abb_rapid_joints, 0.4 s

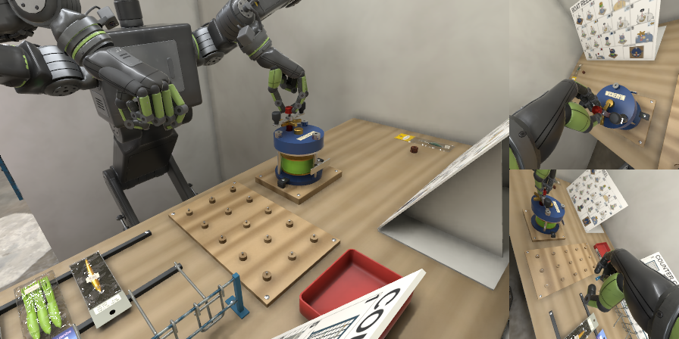R joints 123 56 -106 111 -78 59 -164, 465 -171 233, -1 0 -100, 77 64 0, 13, tips 18 27 106, 18 67 108, 6 43 74, -10 40 66, -22 39 60. L joints 123 29 -111 113 85 -99 127, 455 155 188, 1 0 -100, -64 -77 -1, 10, tips 15 -35 123, 23 -61 125, 5 -58 124, -10 -43 56, -22 -42 51. Torso joints 358. Base. Camera 919 -343 408, -67 55 -49, 66 75 -7
T_ROB_R: MoveAbsJ [123.4,56.2,-105.9,111.2,-78.1,59.1,-163.9], vmax, fine, tool0;
T_ROB_R: g_MoveTo 13.4;
T_ROB_R: Set_thumb [17.7,26.8,106.4];
T_ROB_R: Set_index [17.5,67.2,108.1];
T_ROB_R: Set_middle [6.4,43.4,74.0];
T_ROB_R: Set_ring [-10.0,40.3,66.1];
T_ROB_R: Set_little [-21.6,38.7,59.7];
T_ROB_L: MoveAbsJ [122.8,29.1,-111.1,113.1,85.1,-98.7,127.2], vmax, fine, tool0;
T_ROB_L: g_MoveTo 9.5;
T_ROB_L: Set_thumb [14.8,-35.1,123.1];
T_ROB_L: Set_index [23.3,-61.0,125.1];
T_ROB_L: Set_middle [5.2,-58.3,124.1];
T_ROB_L: Set_ring [-10.4,-42.7,56.0];
T_ROB_L: Set_little [-21.8,-41.5,51.2];
Set_torso [357.8];
Set_base [0.0,0.0,0.0];

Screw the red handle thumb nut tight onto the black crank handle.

T_ROB_R: MoveAbsJ [123.3,56.2,-106.0,111.2,-78.1,58.9,-163.9], vmax, fine, tool0;
T_ROB_R: g_MoveTo 13.6;
T_ROB_R: Set_thumb [17.6,26.1,106.5];
T_ROB_R: Set_index [17.2,67.7,108.0];
T_ROB_R: Set_middle [6.4,43.7,73.6];
T_ROB_R: Set_ring [-10.0,40.2,65.8];
T_ROB_R: Set_little [-21.2,38.8,59.0];
T_ROB_L: MoveAbsJ [122.9,28.5,-111.9,112.3,85.4,-97.9,126.9], vmax, fine, tool0;
T_ROB_L: g_MoveTo 0.0;
T_ROB_L: Set_thumb [17.2,-55.4,115.4];
T_ROB_L: Set_index [21.1,-47.4,120.2];
T_ROB_L: Set_middle [5.3,-49.9,120.4];
T_ROB_L: Set_ring [-10.6,-43.0,55.6];
T_ROB_L: Set_little [-21.1,-40.7,52.0];
Set_torso [358.6];
